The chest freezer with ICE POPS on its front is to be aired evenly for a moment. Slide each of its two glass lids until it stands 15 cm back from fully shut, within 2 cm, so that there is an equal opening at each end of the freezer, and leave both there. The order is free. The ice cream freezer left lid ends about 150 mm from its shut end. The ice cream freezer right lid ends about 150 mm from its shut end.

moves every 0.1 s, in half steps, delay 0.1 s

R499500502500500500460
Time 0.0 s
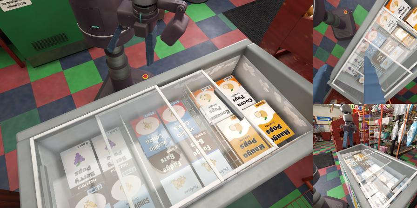C561 R497629360500600500595500470116e479503389

R489502491498498499460
R471508475497492500460
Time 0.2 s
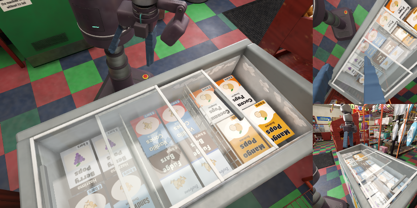C561 R497629360500600500595500470104e479503389

R450514456497488500460
R433522440496484499464
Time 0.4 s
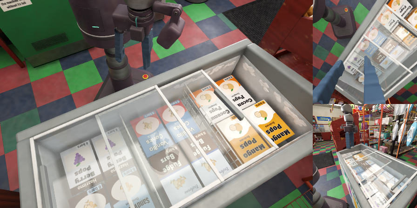C561 R493630356500600499596500474064e477504388

R423526432493482499500
R422526434492482501500
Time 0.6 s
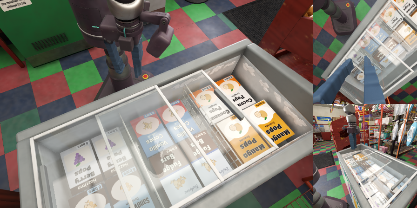C561 R486633349501600498598499480039e470506382

R423524432492482501500
R423524430490480500500
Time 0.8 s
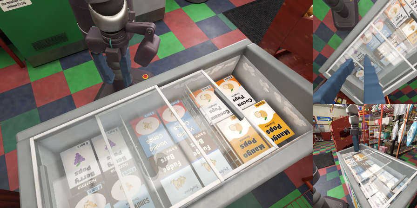C561 R477636341501600496599498487039e463509377

R426524429490480500500
R424524428490480500500
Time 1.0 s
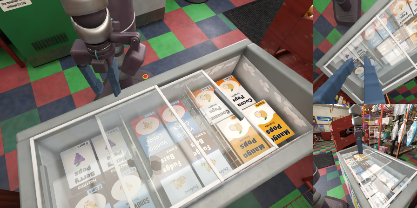C561 R469638334502600493600497494039e456512373

R423526430490482500500
R424524428489482501500
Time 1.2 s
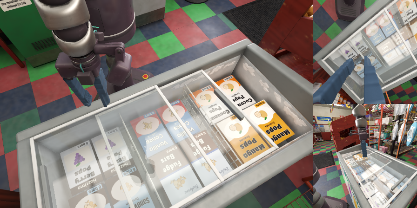C561 R461641326504600492600496502039e448516368

R425524427489482501500
R426524429490480503500
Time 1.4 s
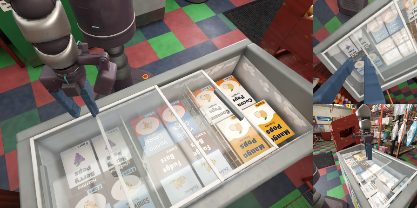C561 R452644318505599489600496509039e441521365

R426522429490482503500
R426524429490482503500
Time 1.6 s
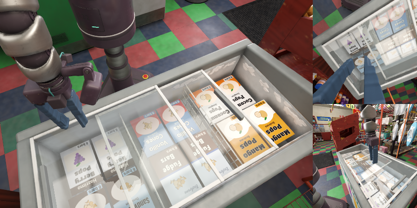C561 R444647310506599488599496517039e434526361

R426526429490482503500
R425528431489482504500
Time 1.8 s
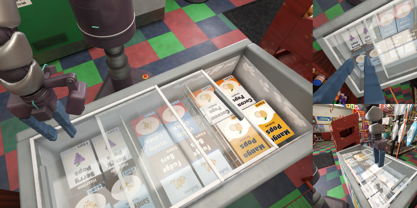C561 R436649302508599486597495523039e430532359

R424536428489482504500
R427542431489482504500
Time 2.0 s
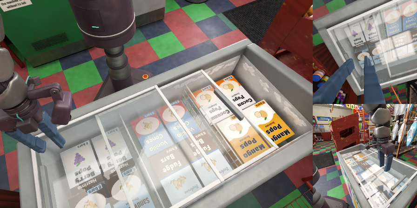C561 R428652295509598484595496530039e428538355

R436546435489482504500
R446550445490484503500
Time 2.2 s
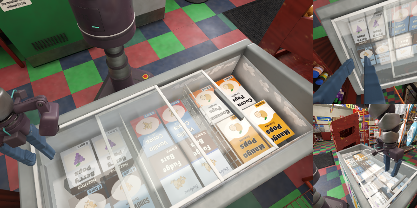C561 R420657287510598483593497537039e425547350

R460546454489488501500
R473538469490492503500
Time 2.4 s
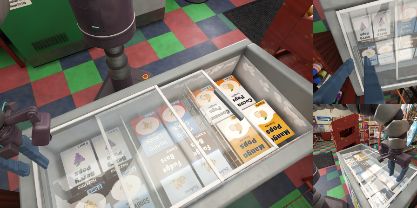C561 R415663282511598482590497543039e423557346

R486524482493494502500
R496506489
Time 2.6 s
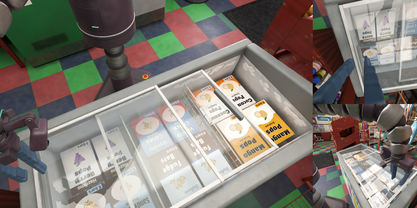C561 R412667279511597481589499546039e420563344

hold
hold
